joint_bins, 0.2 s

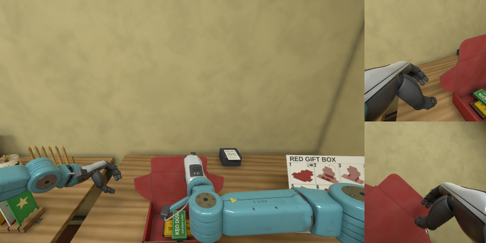R joints 85 23 -93 113 -5 -90 92, 584 -37 285, 71 0 -71, 71 0 71, 36, tips 15 21 124, 21 72 125, 4 72 125. L joints 104 58 -112 94 82 -22 53, 606 238 217, 11 -52 -85, -99 -2 -11, 45, tips 15 -17 124, 21 -77 125, 4 -77 126. Torso joints 309. Base. Head -1 20. Camera 161 -2 625, 94 -2 -35, -2 -100 0

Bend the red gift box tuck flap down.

137 113 137 112 140 130 120 96 128 128 128 128 128 128 128 128 128 125 113 139 123 90 111 214 122 128 128 128 128 128 128 128 128 128 129 128 128 128 128 128
